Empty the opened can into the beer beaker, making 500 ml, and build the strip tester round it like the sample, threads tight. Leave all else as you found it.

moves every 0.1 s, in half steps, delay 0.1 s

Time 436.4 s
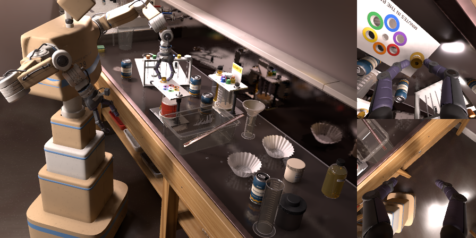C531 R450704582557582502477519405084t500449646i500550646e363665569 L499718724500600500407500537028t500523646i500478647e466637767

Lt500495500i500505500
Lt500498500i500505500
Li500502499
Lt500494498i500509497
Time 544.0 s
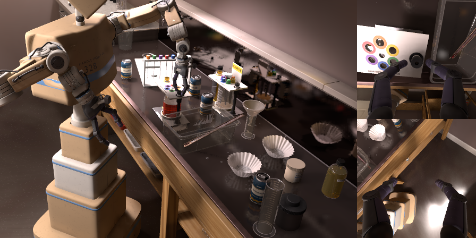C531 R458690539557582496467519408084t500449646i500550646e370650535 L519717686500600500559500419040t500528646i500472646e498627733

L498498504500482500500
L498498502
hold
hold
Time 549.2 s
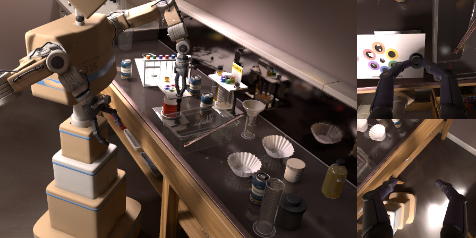C531 R458690539557582496467519408084t500449646i500550646e370650535 L519718686500600500542500409018t500518645i500483646e497626733

L498498504500522500500
L498498504500518500500
hold
hold
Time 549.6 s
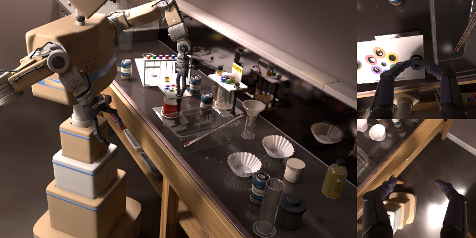C531 R458690539557582496467518408084t500449646i500550646e370650535 L520718687500600500533500406016t500517645i500484645e497625733

hold
Lt500477489i500532483
Lt500492497i500512496
Lt500501500i500499500
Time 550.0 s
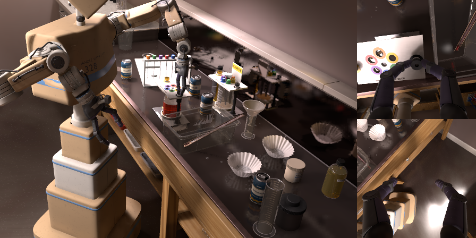C531 R458689539557582496467518408084t500449646i500550646e370650535 L520718687500600500532500405017t500517645i500484646e497625733

Lt500503500i500497500
Lt500504500i500496500
Lt500508500i500491500
Lt500508500i500491500
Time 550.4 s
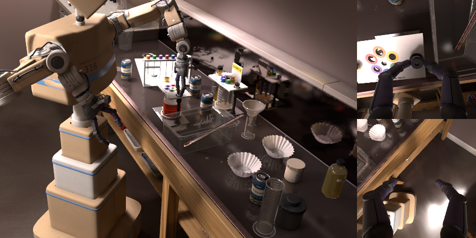C531 R458689539557582496467519408084t500449646i500550646e370650535 L519718687500600500532500405028t500523646i500479646e497625733

L500498502t500505500i500494500
Lt500501500
L500490502
L498480504
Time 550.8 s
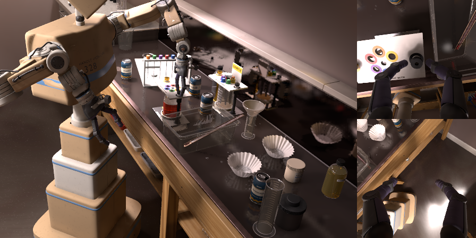C531 R458690539557582496467518408084t500449646i500550646e370650535 L519718687499600500532500405039t500528646i500473646e497625733

L498466504
L498458504
L498464502
L500474502
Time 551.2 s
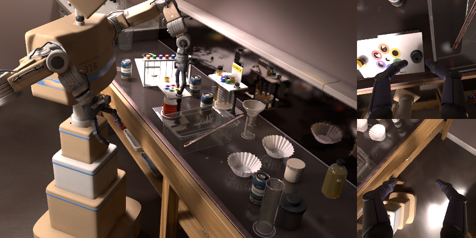C531 R458689539557582496467519408084t500449646i500550646e370650535 L519711687500600500532500405038t500528646i500473646e495622733

hold
L500494504
L498498504
hold
